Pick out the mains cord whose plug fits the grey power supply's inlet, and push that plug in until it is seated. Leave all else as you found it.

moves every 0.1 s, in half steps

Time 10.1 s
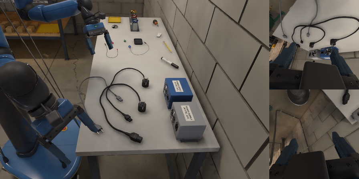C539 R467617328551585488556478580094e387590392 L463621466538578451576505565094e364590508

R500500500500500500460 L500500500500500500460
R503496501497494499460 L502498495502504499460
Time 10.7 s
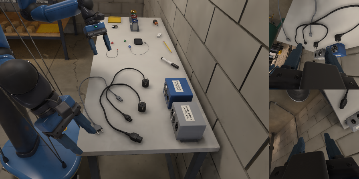C539 R470614329553584492536485592047e389590391 L465619460536581453585493552055e368590508

R530476509481448499500 L512484451521536484474
R532472510480444497500 L514482445522540482500
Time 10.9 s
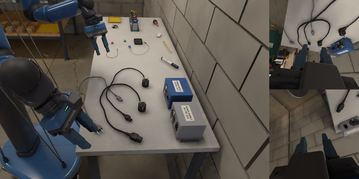C539 R474611330555583497516493598042e391590388 L467617454534582455591483538036e373590507

R532472510479444495500 L515480442524542481500
R531472511477444494500 L516478440524544481500
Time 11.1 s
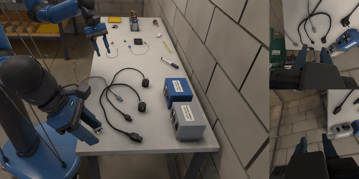C539 R478608331557582503494501600042e394589386 L468615447533584457594473521036e378590505

R531472511476444492500 L516478440525544482500
R531472511477444492500 L516478440525544482500
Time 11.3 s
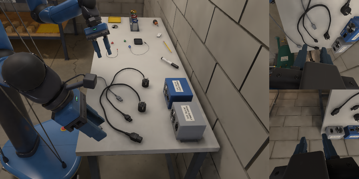C539 R481605333558581507473511596042e396588383 L470613440532586460594466502036e384590501

R531472511477444490500 L516478440522544482500
R532472510476446488500 L516480440522544482500
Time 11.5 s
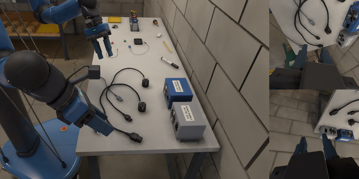C539 R485602334559580513454521586042e399587380 L472611434531587462590460482036e390589497

R531472511476446488500 L516480440522544482500
R531472511475446486500 L517478442522544482500
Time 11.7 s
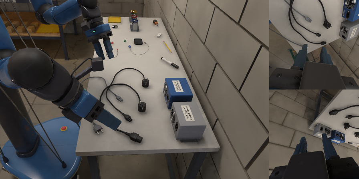C539 R488599335560578517438531572042e402586378 L474608427531588464582456464036e394587492

R531472511476446485500 L517478442523544483500
R531472511476446484500 L516478440523544483500
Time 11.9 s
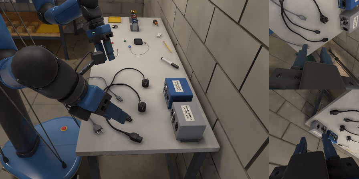C539 R492595336560576523427541555042e405585375 L476606420531589467571455446036e399585487

R528474510475448482500 L516478440522546482500
R528474510475448482500 L516480440522546482500
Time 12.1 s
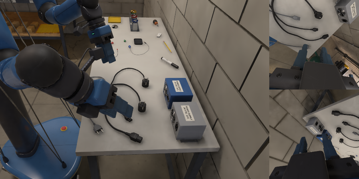C539 R494594337561575526422549540042e407583373 L477604415532590469561456434036e403583482

R531470511475448479500 L516478440523544483500
R529472512475450479500 L517478442521544484500
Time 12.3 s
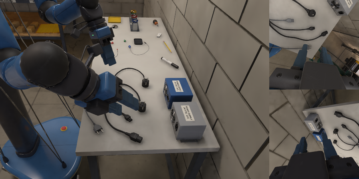C539 R498589339561573533421560513042e410581371 L480601406532590472542460418036e407579476

R528474510474450477500 L517478442521546484500
R530472509475450475500 L516478440523546483500
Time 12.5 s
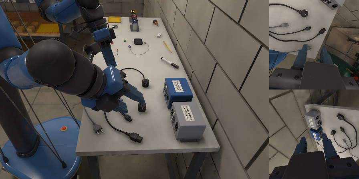C539 R501587340560571537426567492042e413580369 L482599400533591474524465409036e410576471

R529472512475450475500 L516478440522544482500
R529472512475452475500 L516478440520544483500
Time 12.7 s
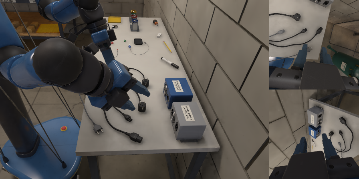C539 R505584341559569542437572472042e416577366 L483597393535591476505472404036e412572465

R528472510474452473500 L517476442521544484500
R528472510475452470500 L518478443521542484500
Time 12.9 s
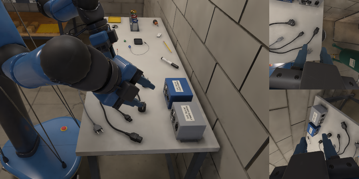C539 R508581342558566547452575454042e419575364 L485594386536590478488481403036e415567459

R526472511478454471500 L516480444521542484500
R523476510480460474500 L513482452518536486500
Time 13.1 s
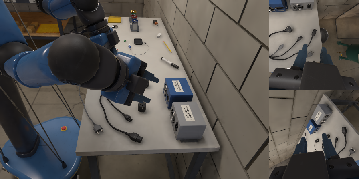C539 R511578343557564551469575441042e422573362 L487593380538590479471490405036e417562454

R520480508482466478500 L508486469511524492500
R514486506487476484500 L502492487
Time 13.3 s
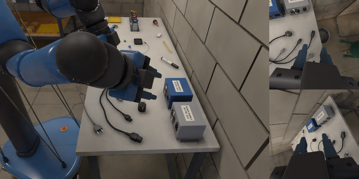C539 R513576344556563554482573434042e425571361 L488591377539590480464494407036e418558451

hold
L499500503500500500500
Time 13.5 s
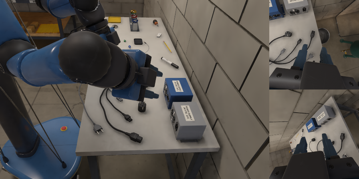C539 R514576344555563554485572432042e425570361 L488591377539590480464494407036e418558451

hold
hold
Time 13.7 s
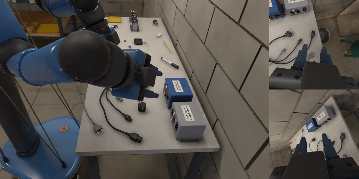C539 R513575344556563554484572432042e425570361 L488591378539590480464495407036e418558451

R499502498 L499502498
R499510498e500510500 L500510500e500510500
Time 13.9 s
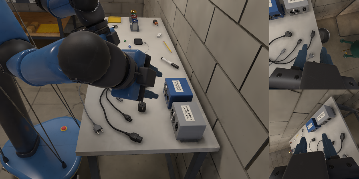C539 R513576344556563554484572432042e425570361 L488592377539590480464494407036e418558451

R500520500e500522500 L500518500e500522500
R501528502e500532500 L500528500e500532500
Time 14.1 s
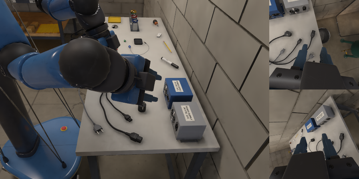C539 R513579344556563554484572433042e425572361 L488595377539590480464494407036e418560451

R501534502e500538500 L500536500e500538500
R500544500e498542501 L500546500e498544501
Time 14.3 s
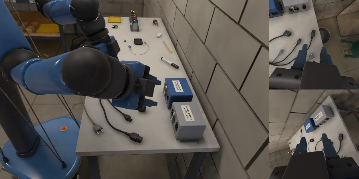C539 R514583344556563554484572432042e425577361 L488599377539590480464494407036e418564451

R499552498e496544502 L500552500e499546503
R497550499e496544502 L500550500e499544503
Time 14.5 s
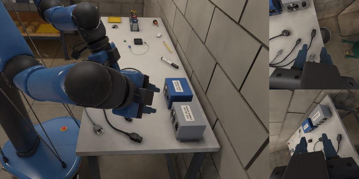C539 R513590344556563554484572433042e425582361 L488606377539590480464494407036e418569451

R498542501e498542501 L500542500e498542501
R500538500e500540500 L498538501e500542500
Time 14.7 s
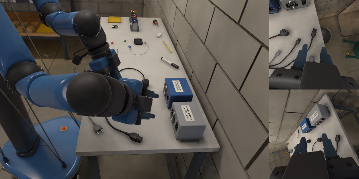C539 R513594344556563554484572433042e425586361 L488610377539590480464494407036e418574451

R501540502e500540500 L498538501e500542500
R501542502e500542500 L500540500e500542500
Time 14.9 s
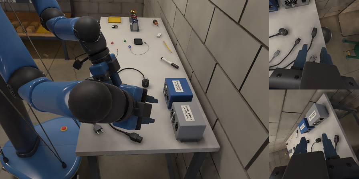C539 R514599344556563554484572433042e425591361 L488615377539590480464494407036e418579451

R500542500e500542500 L500542500e500542500
R500538500e500542500 L500538500e500542500
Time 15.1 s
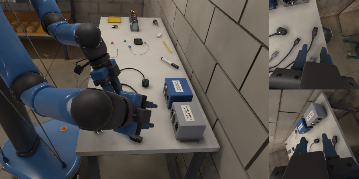C539 R514604344556563554484572433042e425596361 L488620377539590480464494407036e418583451

R498538501e500542500 L500538500e500542500
R498540501e500542500 L500540500e500542500
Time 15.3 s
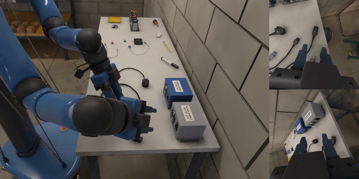C539 R513608344556563554484572433042e425600361 L488624377539590480464494407036e418588451

R500542500e500542500 L498542501e498544501
R500544500e498542501 L500544500e498544501
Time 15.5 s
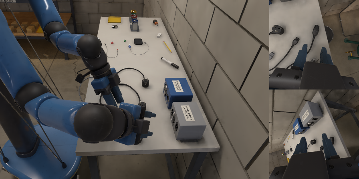C539 R514613344556563554484572433042e425605361 L488629377539590480464494407036e418593451

R500542500e498542501 L500542500e498542501
R500538500e500540500 L500538500e500542500
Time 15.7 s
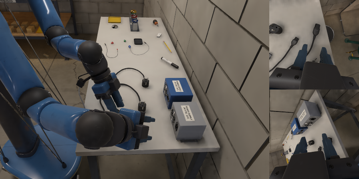C539 R514618344556563554484572433042e425610361 L488634377539590480464494407036e418598451

R500538500e500542500 L500538500e500542500
R498542501e500542500 L500542500e500544500
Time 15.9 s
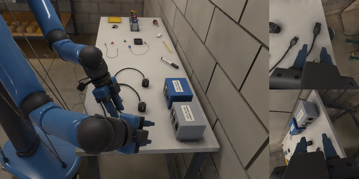C539 R514622344556563554484572433042e425615361 L488638377539590480464494407036e418602451

R498542501e498542501 L498544501e499544503
R500540500e500540500 L498540501e498542501
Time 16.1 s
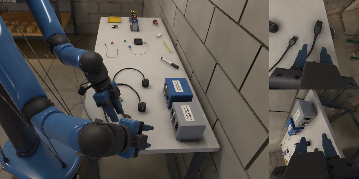C539 R513627344556563554484572433042e425619361 L488643377539590480464494407036e418607451

R500536500e500540500 L500534500e500540500
R500528500e502538499 L500528500e502538499
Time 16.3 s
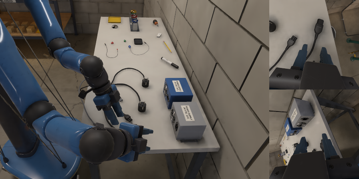C539 R513630344556563554484572433042e425624361 L488646377539590480464494407036e418612451

R500518500e502528499 L500520500e502530499
R500508500 L500510500
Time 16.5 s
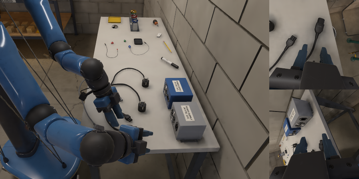C539 R514633344556563554484572433042e425627361 L488649377539590480464494407036e418615451

R498502501
hold
